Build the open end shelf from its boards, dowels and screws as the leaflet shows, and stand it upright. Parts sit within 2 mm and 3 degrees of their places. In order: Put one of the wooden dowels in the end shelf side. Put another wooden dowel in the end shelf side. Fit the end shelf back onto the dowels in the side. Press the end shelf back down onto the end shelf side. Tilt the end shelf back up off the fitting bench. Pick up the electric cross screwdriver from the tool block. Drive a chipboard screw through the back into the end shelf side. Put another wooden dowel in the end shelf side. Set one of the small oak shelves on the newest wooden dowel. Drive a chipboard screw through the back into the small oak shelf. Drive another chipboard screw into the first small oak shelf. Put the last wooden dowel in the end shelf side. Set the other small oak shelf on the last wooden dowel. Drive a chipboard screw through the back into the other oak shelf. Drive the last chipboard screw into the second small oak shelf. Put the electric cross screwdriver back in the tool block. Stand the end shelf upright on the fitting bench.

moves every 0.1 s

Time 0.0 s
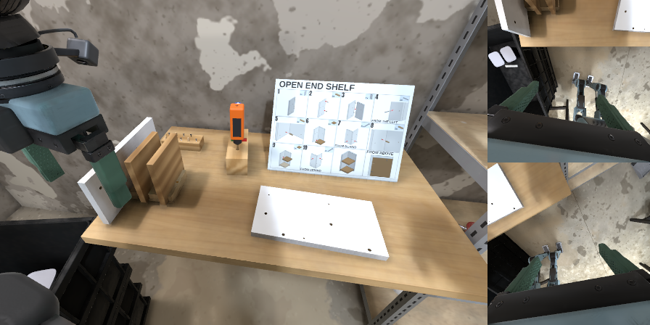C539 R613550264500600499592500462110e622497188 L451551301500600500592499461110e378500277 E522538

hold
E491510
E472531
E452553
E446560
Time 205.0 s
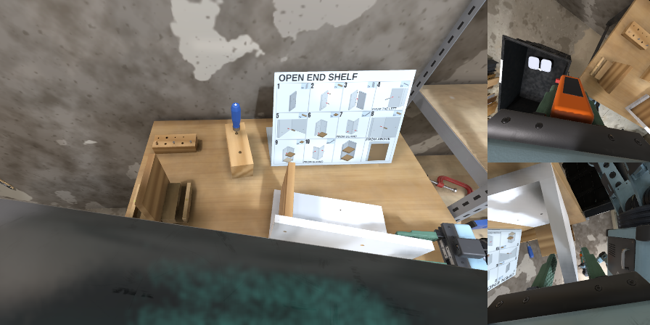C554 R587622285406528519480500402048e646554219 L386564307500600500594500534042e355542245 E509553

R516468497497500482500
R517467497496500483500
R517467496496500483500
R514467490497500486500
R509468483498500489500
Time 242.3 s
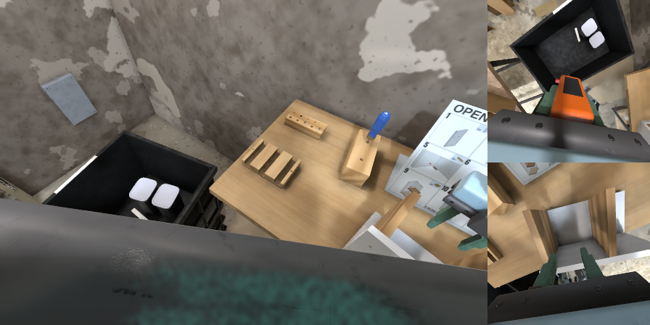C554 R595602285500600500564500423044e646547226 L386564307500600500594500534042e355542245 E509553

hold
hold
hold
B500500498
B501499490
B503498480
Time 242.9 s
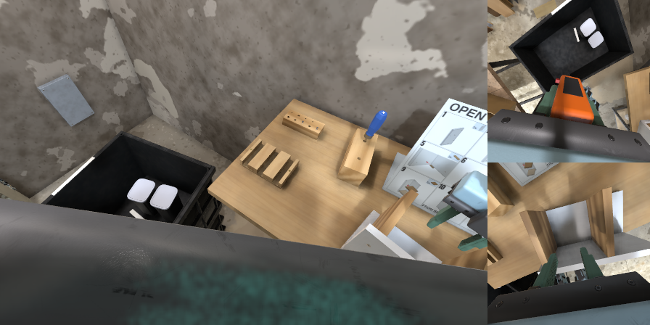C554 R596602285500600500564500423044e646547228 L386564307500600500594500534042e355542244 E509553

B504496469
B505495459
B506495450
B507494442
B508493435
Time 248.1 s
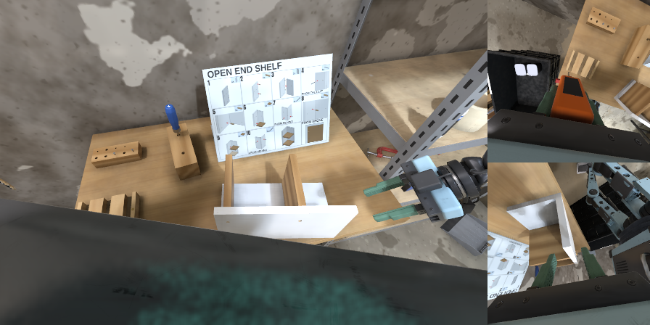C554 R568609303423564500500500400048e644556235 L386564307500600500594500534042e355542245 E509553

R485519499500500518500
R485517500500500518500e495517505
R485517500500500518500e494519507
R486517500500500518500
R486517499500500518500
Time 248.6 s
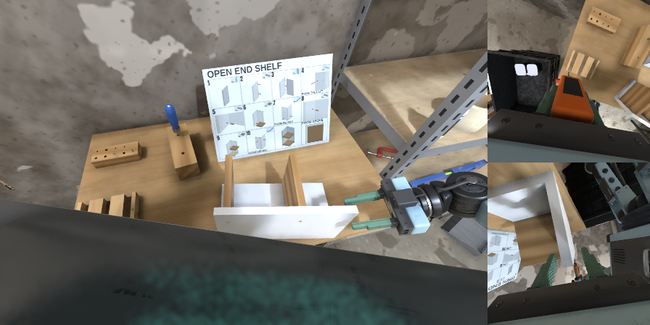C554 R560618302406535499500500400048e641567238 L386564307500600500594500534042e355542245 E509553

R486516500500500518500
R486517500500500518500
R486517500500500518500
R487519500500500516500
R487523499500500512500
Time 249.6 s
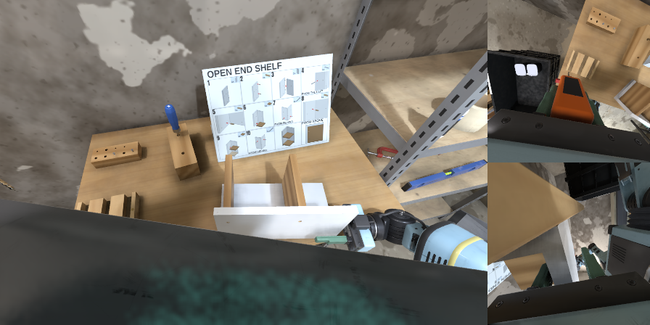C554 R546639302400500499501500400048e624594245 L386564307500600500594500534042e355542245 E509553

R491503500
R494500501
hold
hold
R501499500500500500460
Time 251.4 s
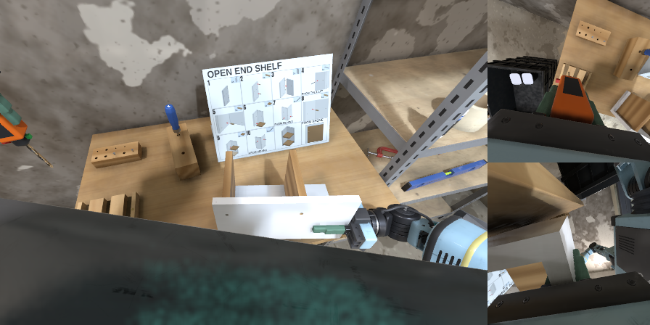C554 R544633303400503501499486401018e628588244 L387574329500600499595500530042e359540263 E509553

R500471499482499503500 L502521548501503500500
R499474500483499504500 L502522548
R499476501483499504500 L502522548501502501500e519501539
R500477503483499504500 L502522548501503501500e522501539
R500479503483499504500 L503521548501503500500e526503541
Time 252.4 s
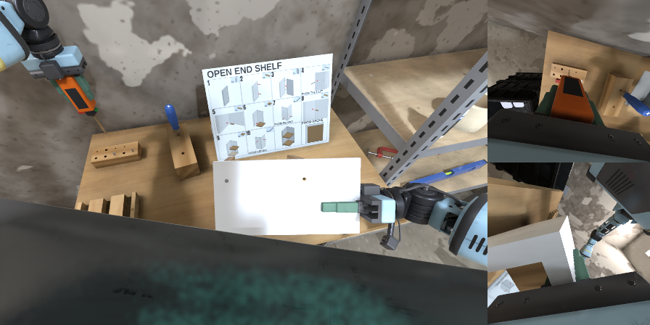C554 R544612306400503500497423436018e634576246 L389598380500600499598500522042e385544303 E509553

R499489507483500503500e498496510
R498491508484500504500e497498509
R499494508484500506500
R500495509484499505500
R500497510484500505500 L500499500
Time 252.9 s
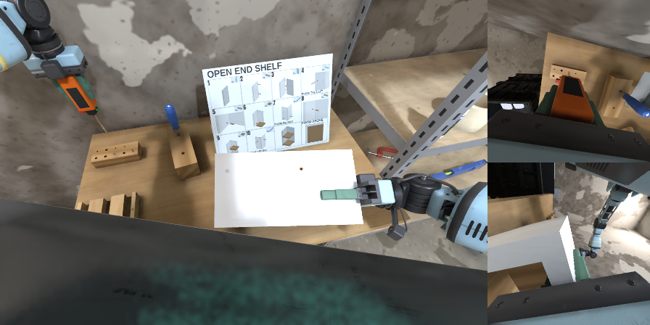C554 R544610311400503500497406466018e633573252 L389597380500600500598500522042e385544303 E509553

R499500510484500505500
R499502510483500504500
R499504510483500504500
R499505507488500504500
R499504504493500504500
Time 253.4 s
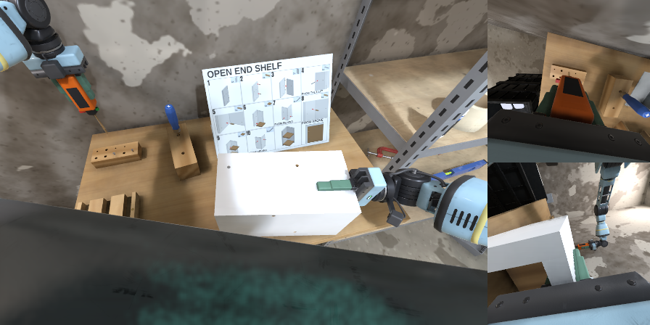C554 R544613317400501500499400497018e630575257 L389598380500600500598500522042e385544303 E509553

R499504501497500503500
R499504499
R499503499
hold
hold
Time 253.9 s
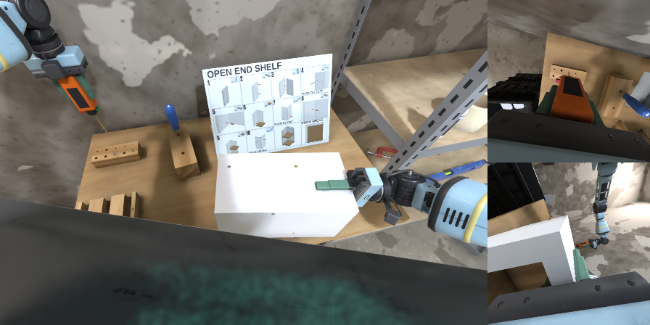C554 R544615318400500500500400501018e629576258 L389598381500600500598500522042e386544304 E509553

hold
hold
hold
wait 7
L504505488
L508511476
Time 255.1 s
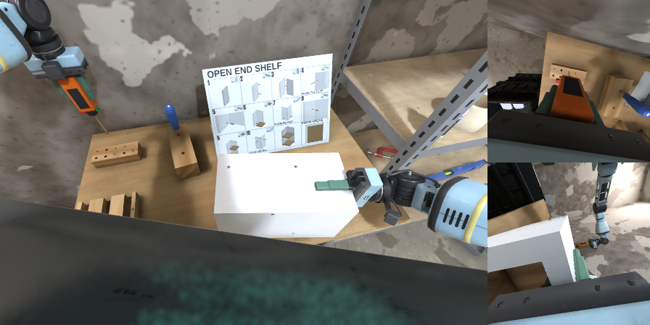C554 R544615317400500500500400501018e629576258 L390599379500600500598500522042e383545302 E509553

L508514473
L507513478500500500500
L504512487
L501510495
L500505500
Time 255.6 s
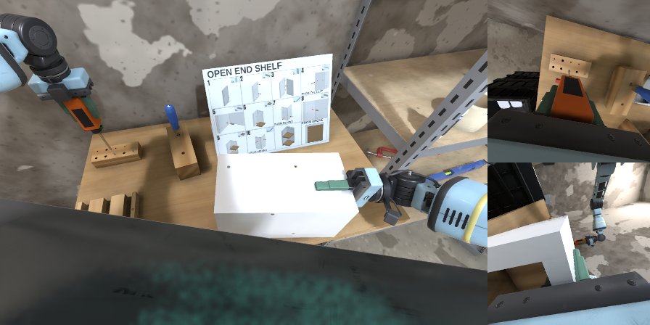C554 R544615318400500500500400501018e629576259 L392606369500600500598500522042e376548294 E509553

R501501499
hold
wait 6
L501499499
L501501499
L501503499
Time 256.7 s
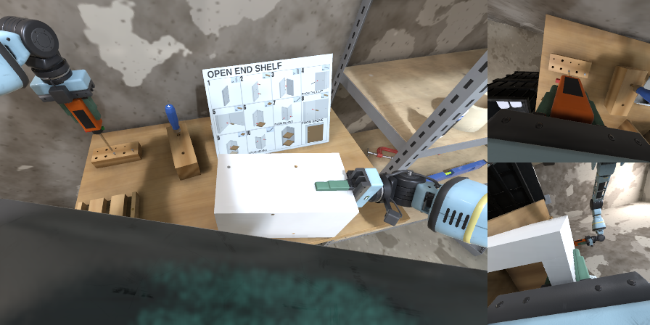C554 R544615317400500500500400501018e629576258 L393607369500600500598500522042e376548294 E509553

L501504499
L501505499
L500505500
L500504500
L500505500
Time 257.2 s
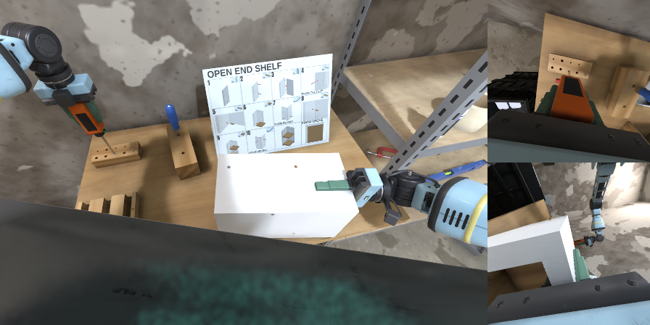C554 R544615318400500500500400501018e629576259 L393609370500600500598500522042e376549294 E509553

hold
L500503500
L500504500
hold
L500504499
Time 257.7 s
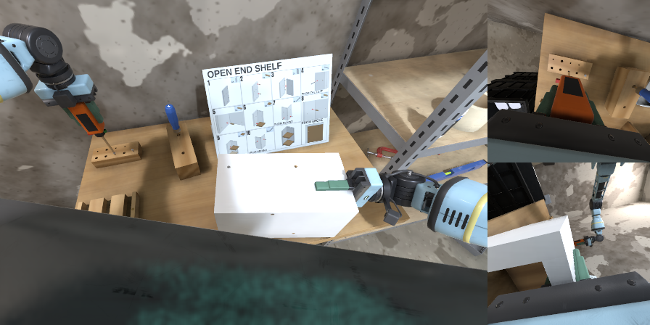C554 R544615318400500500500400501018e629576259 L393610370500600501598500522042e376549295 E509553

hold
hold
hold
hold
L500501500
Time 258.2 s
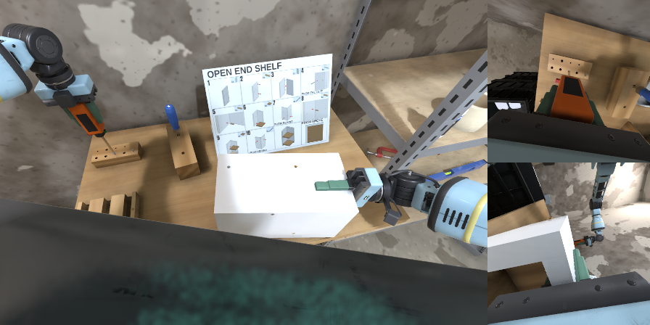C554 R544615318400500500500400501018e629576259 L393610369500600501598500522042e376549295 E509553

L500498500
L500494500
L500489500
L501485500
L501483500
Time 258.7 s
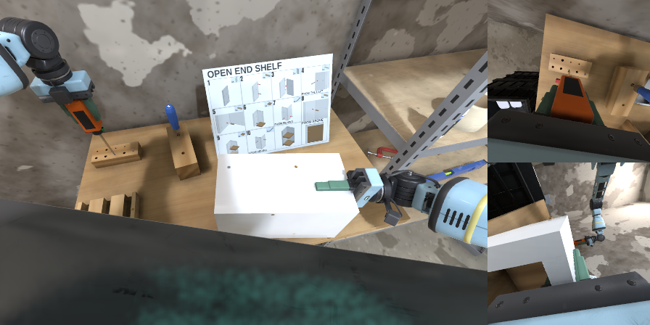C554 R544615317400500500500400501018e629576258 L393606369500600500598500522042e376548294 E509553

L500482500
L500481500
L501478500
L501476500
L501484500
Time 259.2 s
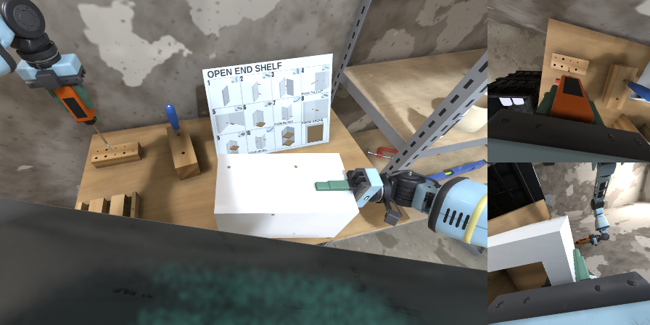C554 R544615317400500500500400501018e629576258 L393596369500600500598500522042e376545294 E509553

hold
hold
hold
L518491495500501500500
L537484491500503500500
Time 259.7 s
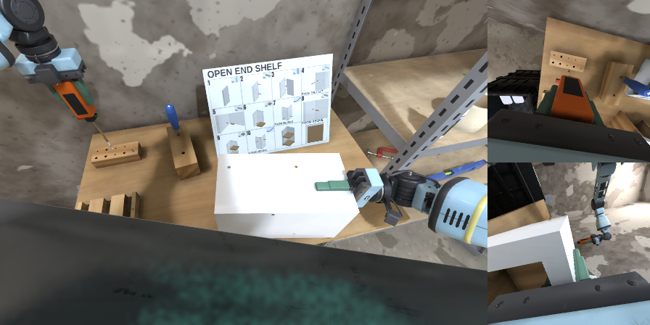C554 R544615317400500500500400501018e629576258 L398592368500600500598500521042e376544294 E509553

L546480489500504500500e504492504
L545481488500504500500e506492507
L544480489500503500500e508493508
L544481489500503500500e510494511
L545481489500504500500e512493512
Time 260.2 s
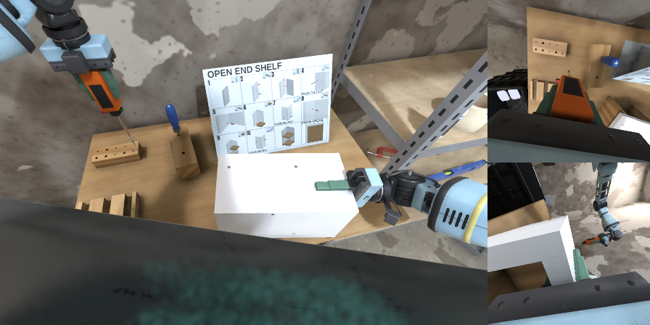C554 R544615317400500500500400501018e629576258 L422582361500600501599500514042e379541298 E509553

L545482488499504500500e514493514
L544480489500503500500e516492514
L544482489500503500500e518493515
L545480489500504499500e520491515
L544481489500504500500e522491516
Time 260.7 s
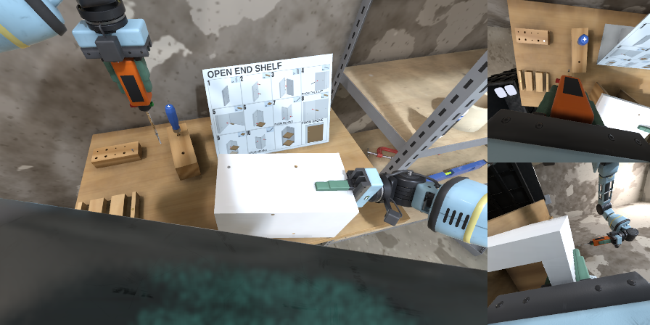C554 R544615317400500500500400501018e629576259 L446572355500600500600500507042e388537306 E509553

L544481489500504500500e523485514
L544482489500504500500e525480513
L545481489500503500500e527481513
L545483488500503499500e528481512
L545486488500504499500e529479510
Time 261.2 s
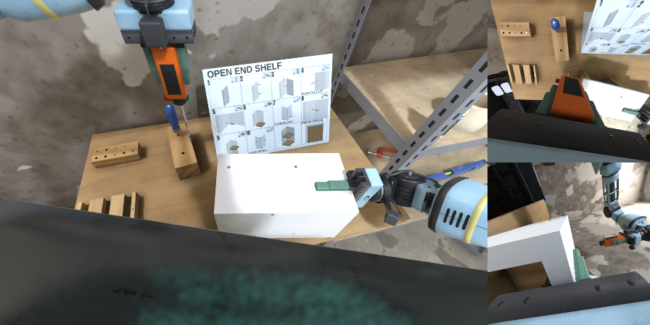C554 R544615317400500500500400501018e629576258 L470563348500600500600500501042e402528313 E509553

L545487488500504500500e532482510
L546492489500504500500e535489511
L547495488500504500500e536494510
L547496488500503500500e537494508
L548499487500503500500e539495506
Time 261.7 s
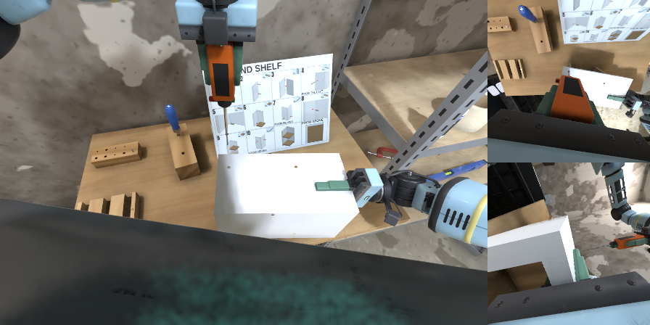C554 R544615317400500500500400501018e629576258 L492560342499600500600500494042e422521318 E509553

L548500488500504499500e540496505
L548499488501504499500
L547500488500503500500
L547499487500503500500
L547499487500504500500
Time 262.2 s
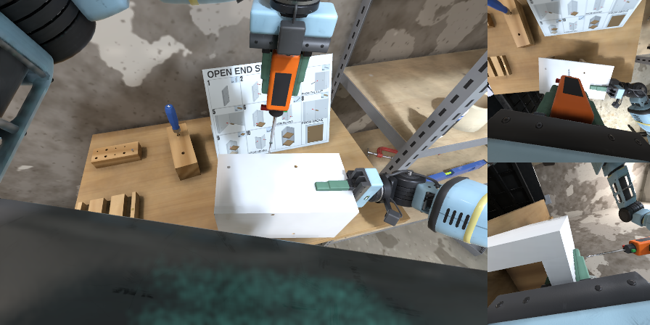C554 R544615317400500500500400501018e629576258 L520560335499600500599500487042e445520319 E509553

L544499488501504500500
L528499493
hold
L499499500500500499500
hold
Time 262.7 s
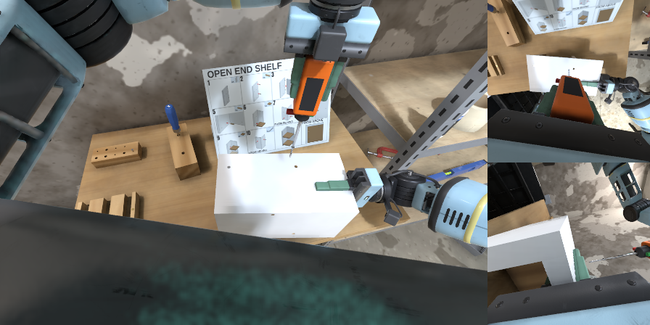C554 R544615317400500500500400501018e629576258 L530560332500600500599500484042e456520317 E509553

L500499500
L502500500
L507504499e506499498
L512508498e510501498
L512510498e511503498
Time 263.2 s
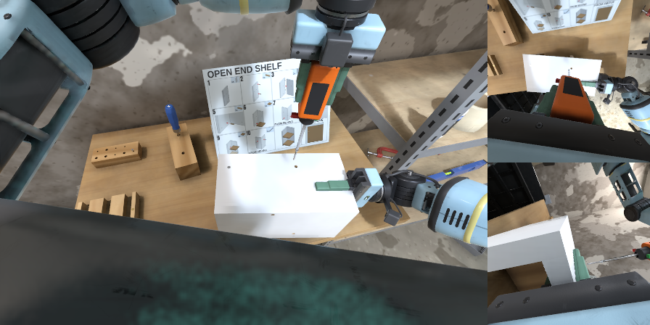C554 R544615317400500500500400501018e629576258 L533563331500600500599500484042e459520317 E509553

L510510499
L505507500
L502508500
L500505500
L500501500
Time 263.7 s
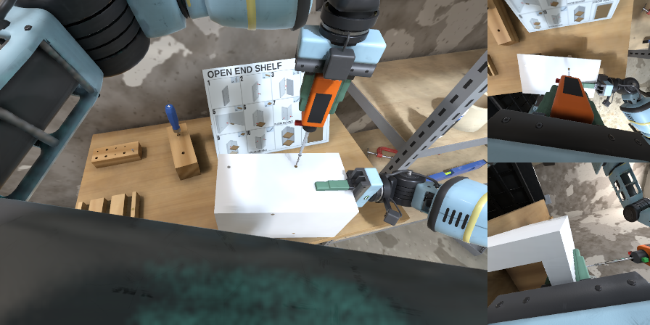C554 R544615318400500500500400501018e629576259 L535567332500600500599500484042e461523317 E509553

hold
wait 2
L501500500
L501503500
L500505500
L500505500
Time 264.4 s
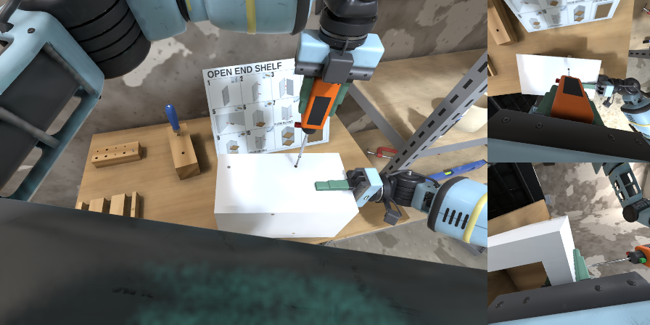C554 R544615318400500500500400501018e629576259 L535569332500600500599500484042e461524317 E509553

L500504500
L500505500
L500505500
L500505500
L500504500
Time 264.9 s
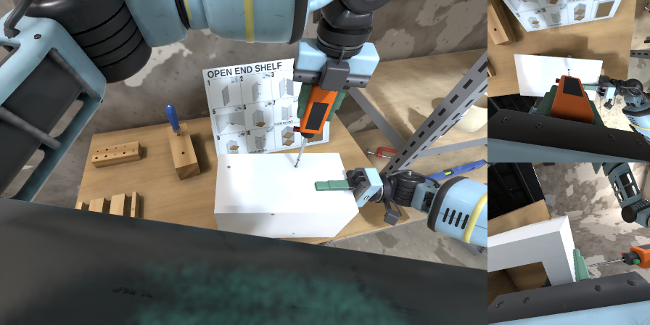C554 R544615318400500500500400501018e629576259 L535572332500600500599500484042e460525318 E509553

L500504500
L501504500
L501505500
L501505500
L500505500
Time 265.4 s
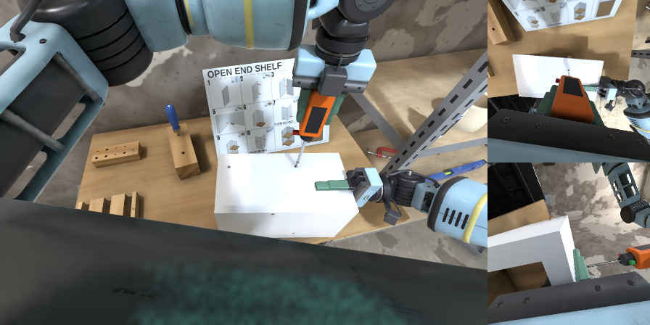C554 R544615318400500500500400501018e629576259 L535574332500600500599500484042e460527318 E509553

L500506500
hold
L500505500
hold
hold
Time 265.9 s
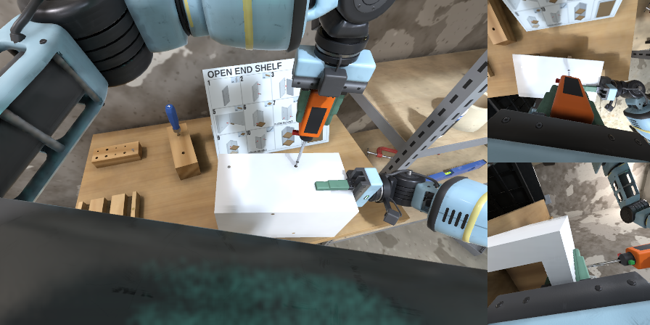C554 R544615318400500500500400501018e629576259 L535574332500600501599500485042e460527318 E509553

hold
L501506500
L501508500
L501511500
L501513500
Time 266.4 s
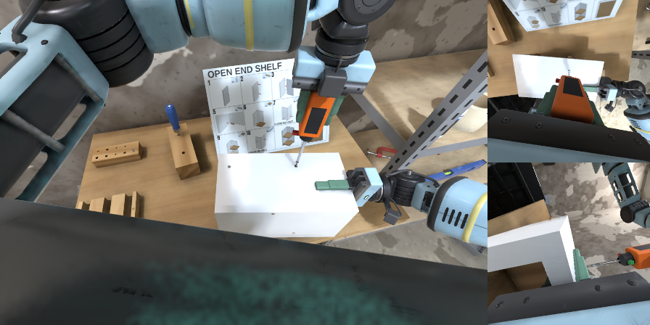C554 R544615318400500500500400501018e629576259 L535575332500600501599501485042e461527319 E509553

L501514500
hold
L501515501
hold
hold
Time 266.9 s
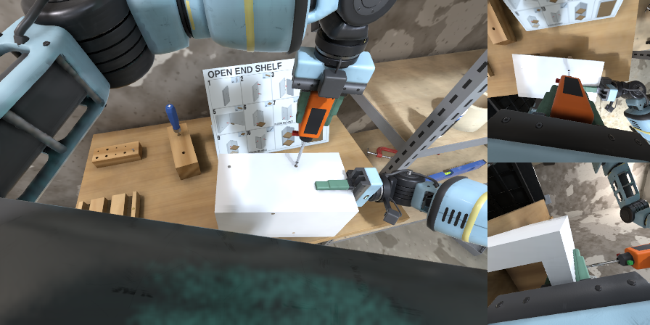C554 R544615318400500500500400501018e629576259 L535575332499600501599501485042e461527319 E509553

hold
L501514500
hold
L501514500
hold
